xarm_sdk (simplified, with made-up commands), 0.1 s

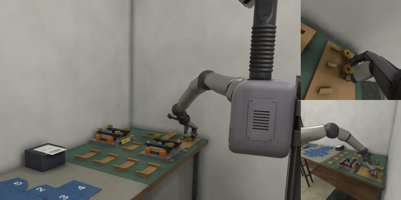R 353 -629 867, 0 0 -100, -66 -75 0, 24, tips 12 19 105, 20 56 106, 5 56 106, -8 34 56. Base. Camera 106 853 1307, 31 -94 -15, -95 -31 2
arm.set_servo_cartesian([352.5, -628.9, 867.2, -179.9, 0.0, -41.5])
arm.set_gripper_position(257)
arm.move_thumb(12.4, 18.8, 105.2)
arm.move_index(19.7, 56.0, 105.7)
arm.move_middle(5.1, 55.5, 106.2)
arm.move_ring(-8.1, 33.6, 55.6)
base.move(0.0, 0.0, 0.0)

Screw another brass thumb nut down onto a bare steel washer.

arm.set_servo_cartesian([352.8, -628.9, 866.6, -179.9, 0.0, -41.5])
arm.set_gripper_position(84)
arm.move_thumb(13.9, 33.6, 101.1)
arm.move_index(19.2, 51.0, 104.2)
arm.move_middle(5.1, 51.7, 103.6)
arm.move_ring(-8.1, 33.6, 53.6)
base.move(0.1, 0.1, 0.0)
